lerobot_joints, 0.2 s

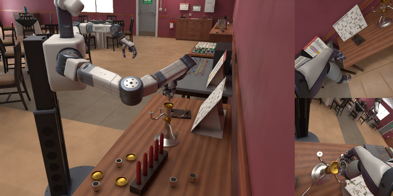R joints 73 39 -59 72 108 -97 -75, 572 -207 297, 0 0 -100, -34 94 0, 22, tips 15 26 124, 24 63 126, 6 63 125, -10 43 56, -22 42 51. L joints 39 105 -32 120 106 -54 -4, 430 400 373, 0 0 -100, -91 42 0, 55, tips 15 -12 125, 24 -82 125, 6 -82 126, -10 -40 66, -21 -39 59. Torso joints 720. Base. Camera 223 -1291 769, 19 90 -40, 98 -20 2
{"right_j1.pos": 73.1, "right_j2.pos": 39.1, "right_j3.pos": -59.4, "right_j4.pos": 72.2, "right_j5.pos": 108.1, "right_j6.pos": -96.8, "right_j7.pos": -75.4, "right_grip.pos": 23, "right_thumb_x.pos": 15.2, "right_thumb_y.pos": 25.6, "right_thumb_z.pos": 124.4, "right_index_x.pos": 23.9, "right_index_y.pos": 63.2, "right_index_z.pos": 126.1, "right_middle_x.pos": 6.3, "right_middle_y.pos": 62.7, "right_middle_z.pos": 124.9, "right_ring_x.pos": -10.0, "right_ring_y.pos": 43.2, "right_ring_z.pos": 55.8, "right_little_x.pos": -21.7, "right_little_y.pos": 41.7, "right_little_z.pos": 51.2, "left_j1.pos": 38.5, "left_j2.pos": 104.6, "left_j3.pos": -31.9, "left_j4.pos": 119.9, "left_j5.pos": 106.1, "left_j6.pos": -53.8, "left_j7.pos": -4.5, "left_grip.pos": 58, "left_thumb_x.pos": 14.7, "left_thumb_y.pos": -12.1, "left_thumb_z.pos": 124.7, "left_index_x.pos": 24.1, "left_index_y.pos": -82.2, "left_index_z.pos": 125.4, "left_middle_x.pos": 6.4, "left_middle_y.pos": -82.4, "left_middle_z.pos": 125.6, "left_ring_x.pos": -10.2, "left_ring_y.pos": -40.4, "left_ring_z.pos": 66.0, "left_little_x.pos": -21.3, "left_little_y.pos": -39.4, "left_little_z.pos": 59.2, "t1.pos": 719.7, "forward.pos": 0.0, "left.pos": 0.0, "turn_left.pos": 0.0}

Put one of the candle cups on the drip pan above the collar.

{"right_j1.pos": 71.5, "right_j2.pos": 38.9, "right_j3.pos": -59.6, "right_j4.pos": 72.0, "right_j5.pos": 107.2, "right_j6.pos": -95.6, "right_j7.pos": -76.5, "right_grip.pos": 8, "right_thumb_x.pos": 17.3, "right_thumb_y.pos": 43.3, "right_thumb_z.pos": 119.5, "right_index_x.pos": 22.2, "right_index_y.pos": 52.9, "right_index_z.pos": 122.9, "right_middle_x.pos": 5.7, "right_middle_y.pos": 56.6, "right_middle_z.pos": 122.8, "right_ring_x.pos": -10.3, "right_ring_y.pos": 42.6, "right_ring_z.pos": 56.0, "right_little_x.pos": -21.1, "right_little_y.pos": 40.9, "right_little_z.pos": 51.5, "left_j1.pos": 38.5, "left_j2.pos": 104.6, "left_j3.pos": -32.0, "left_j4.pos": 119.9, "left_j5.pos": 106.2, "left_j6.pos": -53.8, "left_j7.pos": -4.5, "left_grip.pos": 58, "left_thumb_x.pos": 14.6, "left_thumb_y.pos": -12.1, "left_thumb_z.pos": 124.8, "left_index_x.pos": 24.1, "left_index_y.pos": -82.3, "left_index_z.pos": 125.3, "left_middle_x.pos": 6.3, "left_middle_y.pos": -82.4, "left_middle_z.pos": 125.6, "left_ring_x.pos": -10.3, "left_ring_y.pos": -40.3, "left_ring_z.pos": 66.0, "left_little_x.pos": -21.6, "left_little_y.pos": -39.4, "left_little_z.pos": 58.5, "t1.pos": 719.7, "forward.pos": 0.0, "left.pos": 0.0, "turn_left.pos": 0.0}
